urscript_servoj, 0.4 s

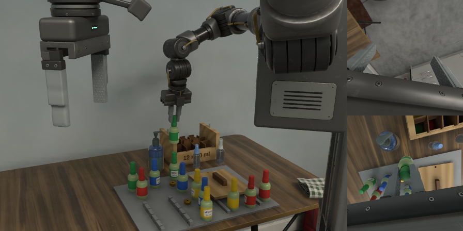R joints 89 63 -113 110 -70 -20 9, 448 -471 992, 12 -16 -98, -80 -60 0, 19. L joints -7 135 11 125 -61 36 142, 368 445 1300, 0 0 -100, 0 100 0, 110. Torso joints 893. Base. Camera 127 914 1441, 22 -93 -29, -97 -23 0
servoj([1.5611, 1.0941, -1.9746, 1.9166, -1.2151, -0.3409, 0.1623]) # right
rq_move(212) # right
servoj([-0.1302, 2.3633, 0.1933, 2.1794, -1.0572, 0.6230, 2.4828]) # left
rq_move(0) # left
set_torso([0.893])
set_base([0.000, 0.000, 0.0000])

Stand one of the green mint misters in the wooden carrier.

servoj([1.6023, 1.2316, -1.9996, 1.6829, -1.1303, -0.2357, -0.2049]) # right
rq_move(225) # right
servoj([-0.1291, 2.3648, 0.1942, 2.1797, -1.0578, 0.6243, 2.4835]) # left
set_base([0.000, 0.000, -0.0003])
